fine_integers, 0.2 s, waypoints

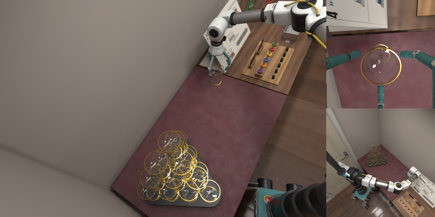R 462 -653 114, 0 0 -100, -60 80 0, 98, tips 0 -56 200, 48 28 200, -48 28 200. Base. Camera 388 194 1069, 29 -47 -83, -95 -23 -20
46198,-65262,11406,-9895,29809,46,9843,0,-5638,20002,4761,2780,19978,-4774,2797,19991,0,0,0

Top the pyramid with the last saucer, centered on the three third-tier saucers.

46237,-65240,11398,-9901,29796,40,9632,0,-5385,20004,4580,2635,19979,-4593,2652,19991,-10,-18,-2
